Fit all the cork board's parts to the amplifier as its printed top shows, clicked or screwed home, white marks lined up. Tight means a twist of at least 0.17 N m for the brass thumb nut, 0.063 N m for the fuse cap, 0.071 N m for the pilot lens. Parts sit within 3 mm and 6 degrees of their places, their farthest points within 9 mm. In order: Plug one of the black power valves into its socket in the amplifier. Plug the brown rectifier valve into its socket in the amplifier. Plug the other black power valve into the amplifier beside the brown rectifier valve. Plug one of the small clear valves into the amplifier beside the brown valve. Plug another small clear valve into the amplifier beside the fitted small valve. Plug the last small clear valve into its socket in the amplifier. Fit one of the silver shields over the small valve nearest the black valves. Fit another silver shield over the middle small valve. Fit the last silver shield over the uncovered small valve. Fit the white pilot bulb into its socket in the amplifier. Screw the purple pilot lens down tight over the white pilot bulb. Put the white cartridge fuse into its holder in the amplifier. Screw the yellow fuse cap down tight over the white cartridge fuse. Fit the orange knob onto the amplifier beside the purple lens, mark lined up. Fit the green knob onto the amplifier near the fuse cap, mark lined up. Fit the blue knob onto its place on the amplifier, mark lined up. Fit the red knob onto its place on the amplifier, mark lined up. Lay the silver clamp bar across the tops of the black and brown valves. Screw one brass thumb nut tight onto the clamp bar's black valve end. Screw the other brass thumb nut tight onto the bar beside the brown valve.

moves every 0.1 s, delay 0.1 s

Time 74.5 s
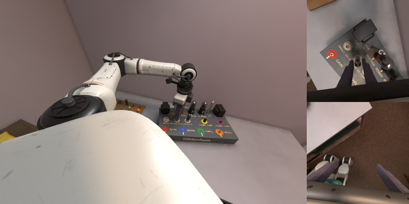C540 R589563201500600500547500412128e589524132 L536611349500600500551500586028e461540356 E562540

L500487500
L499479500
L496475501500500500505
L488478507500499500500
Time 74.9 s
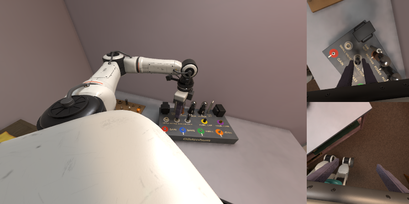C540 R589563201500600500547500412128e589524132 L536606349500600500551500586028e461539356 E562540

L477485514500498501500
L466492520500497500500
L459498523500496500500
L456502525500495501500
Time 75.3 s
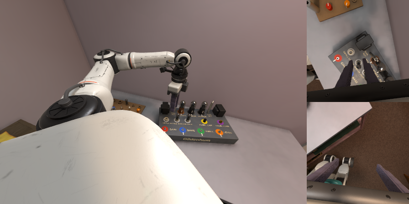C540 R589563201500600500547500412128e589524132 L524599356501600500547499588033e446538354 E562540

L456504526500495501500
L456504526500495500500
L455504526500495500500
L455504525500495501500
